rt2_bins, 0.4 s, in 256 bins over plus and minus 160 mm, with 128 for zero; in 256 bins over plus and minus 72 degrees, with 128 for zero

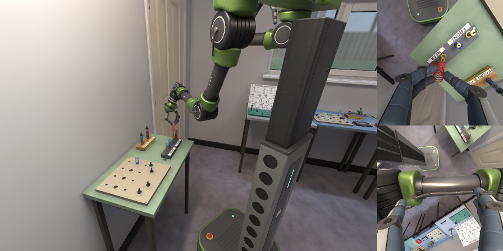R 250 -232 1642, 0 0 -100, 100 0 0, 126, tips 0 -75 146, 12 74 147, -12 74 147. L 569 153 1024, -3 -10 -99, 24 96 -11, 11, tips 0 14 145, 12 -14 146, -12 -16 146. Base. Camera -365 775 1537, 70 -57 -43, -63 -78 2

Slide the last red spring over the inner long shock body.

0 128 128 128 128 128 128 0 128 128 128 128 128 128 128 128 128 127 129 118 127 128 129 255 128 128 128 128 128 128 128 128 128 128 128 128
